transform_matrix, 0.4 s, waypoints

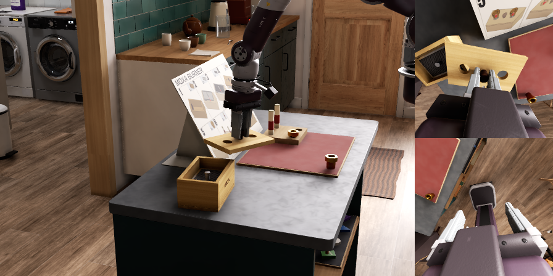R 344 -66 1139, 0 0 -100, 0 -100 0, 94. L 411 496 996, 3 6 -100, 28 -96 -5, 21. Base. Camera -934 1178 1495, 87 -38 -32, -40 -92 -1
right matrix: 1.000 0.000 -0.002 0.344 0.000 -1.000 -0.001 -0.066 -0.002 0.001 -1.000 1.139; gripper: 0.094
left matrix: 0.959 0.280 0.029 0.411 0.278 -0.959 0.058 0.496 0.044 -0.048 -0.998 0.996; gripper: 0.021
base: 0.000 0.000 0.000

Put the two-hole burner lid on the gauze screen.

right matrix: 1.000 0.000 -0.001 0.344 0.000 -1.000 0.000 -0.066 -0.001 0.000 -1.000 1.139
left matrix: 0.742 0.670 0.020 0.362 0.666 -0.740 0.094 0.586 0.078 -0.056 -0.995 1.016; gripper: 0.001
